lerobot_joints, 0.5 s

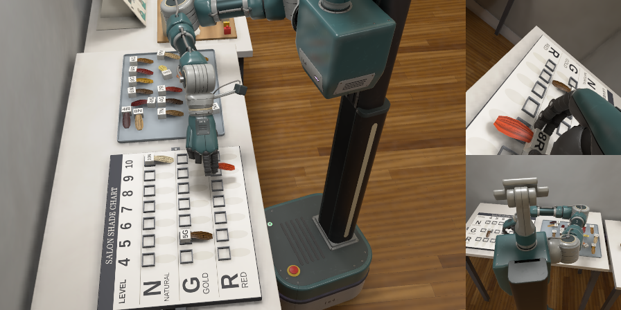R joints 77 29 -85 115 71 -58 12, 419 108 79, 0 -1 -100, 25 97 -1, 24, tips 15 28 124, 23 66 125, 7 67 125, -10 42 56, -22 42 51. Torso joints 678. Base. Camera 669 978 1070, -23 -65 -73, -94 34 0
{"j1.pos": 76.7, "j2.pos": 28.7, "j3.pos": -85.0, "j4.pos": 115.1, "j5.pos": 71.5, "j6.pos": -57.7, "j7.pos": 12.1, "grip.pos": 25, "thumb_x.pos": 15.4, "thumb_y.pos": 27.9, "thumb_z.pos": 123.8, "index_x.pos": 23.5, "index_y.pos": 66.4, "index_z.pos": 125.0, "middle_x.pos": 6.5, "middle_y.pos": 66.5, "middle_z.pos": 124.5, "ring_x.pos": -9.8, "ring_y.pos": 42.0, "ring_z.pos": 56.3, "little_x.pos": -21.9, "little_y.pos": 41.5, "little_z.pos": 50.8, "t1.pos": 677.9, "forward.pos": 0.0, "left.pos": 0.0, "turn_left.pos": 0.0}

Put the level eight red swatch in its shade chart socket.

{"j1.pos": 74.7, "j2.pos": 24.2, "j3.pos": -86.5, "j4.pos": 113.2, "j5.pos": 67.2, "j6.pos": -57.2, "j7.pos": 14.8, "grip.pos": 9, "thumb_x.pos": 16.2, "thumb_y.pos": 40.1, "thumb_z.pos": 120.6, "index_x.pos": 22.8, "index_y.pos": 61.0, "index_z.pos": 123.5, "middle_x.pos": 6.2, "middle_y.pos": 61.2, "middle_z.pos": 122.6, "ring_x.pos": -10.0, "ring_y.pos": 41.3, "ring_z.pos": 56.7, "little_x.pos": -21.6, "little_y.pos": 41.6, "little_z.pos": 50.7, "t1.pos": 677.9, "forward.pos": -0.2, "left.pos": -0.1, "turn_left.pos": 0.0}
